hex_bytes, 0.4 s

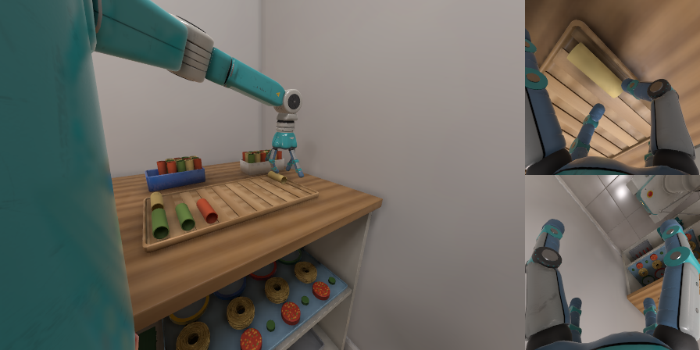R 400 -129 7, 0 100 0, -64 0 77, 126, tips 0 -73 123, 72 0 123, 0 72 123, -72 0 123. L 69 159 583, -3 100 6, 84 -1 54, 33, tips 0 23 123, 96 0 109, 0 -23 123, -90 0 114. Base. Head 50 17. Camera 218, 0 30 96, 100 0 0

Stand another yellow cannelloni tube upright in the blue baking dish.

8008008008008008000008008008008008008008008008008008008007F17FE99080C7FF803D5980079880180080080080084F8017EC8007F3800800800800800
